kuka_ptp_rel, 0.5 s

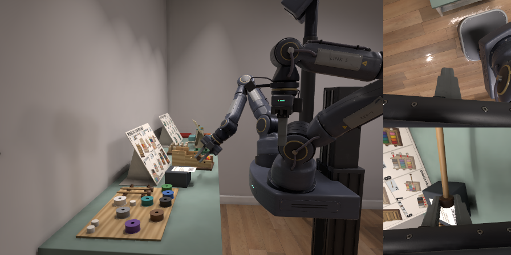R joints 61 34 51 143 32 -40 33, 410 -257 114, 68 1 -74, -72 21 -66, 22. L joints -22 -44 -21 122 -35 100 -19, 151 363 323, 0 0 -100, -34 -94 0, 0. Torso joints 541. Base. Camera 325 1040 444, 9 -99 -13, -100 -9 0

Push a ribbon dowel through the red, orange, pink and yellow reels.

R: PTP_REL {A1 1.63, A2 11.21, A3 -5.26, A4 -2.80, A5 -10.64, A6 -8.69, A7 2.90}
R: GRIP(0.0)
L: GRIP(0.4)
